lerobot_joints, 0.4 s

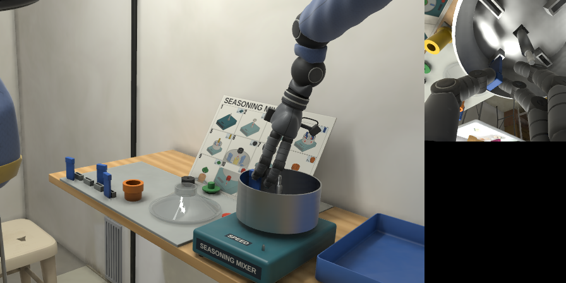R joints 106 59 -123 104 -61 19 -68, 701 -376 174, -8 31 -95, -92 -40 -5, 15, tips 0 -11 176, 15 38 178, -15 16 179. Torso joints 842. Base. Camera -327 -744 523, 87 43 -25, 46 -89 5
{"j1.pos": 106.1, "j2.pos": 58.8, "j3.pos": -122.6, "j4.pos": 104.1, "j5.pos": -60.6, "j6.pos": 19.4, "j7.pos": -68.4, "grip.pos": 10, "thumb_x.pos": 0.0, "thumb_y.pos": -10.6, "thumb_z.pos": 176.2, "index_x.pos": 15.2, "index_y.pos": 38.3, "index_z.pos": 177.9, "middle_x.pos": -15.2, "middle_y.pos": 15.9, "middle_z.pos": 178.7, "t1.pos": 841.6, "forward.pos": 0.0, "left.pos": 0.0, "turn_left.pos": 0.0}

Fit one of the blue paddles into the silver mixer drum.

{"j1.pos": 105.1, "j2.pos": 58.7, "j3.pos": -122.6, "j4.pos": 103.8, "j5.pos": -59.9, "j6.pos": 18.8, "j7.pos": -68.5, "grip.pos": 0, "thumb_x.pos": 0.0, "thumb_y.pos": -2.1, "thumb_z.pos": 172.8, "index_x.pos": 15.2, "index_y.pos": 38.0, "index_z.pos": 177.7, "middle_x.pos": -15.2, "middle_y.pos": 4.5, "middle_z.pos": 174.9, "t1.pos": 841.5, "forward.pos": 0.0, "left.pos": 0.0, "turn_left.pos": 0.0}
